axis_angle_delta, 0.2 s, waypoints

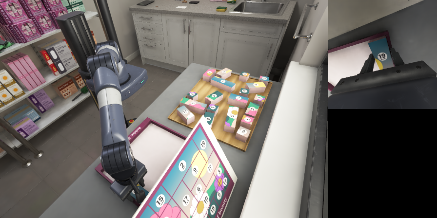R 579 -438 43, -1 0 -100, -4 -100 0, 48. Base. Camera 843 -542 653, -46 55 -69, 82 56 -10

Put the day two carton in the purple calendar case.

position: 0.0 0.1 1.4
base: 0.0 0.0 0.0
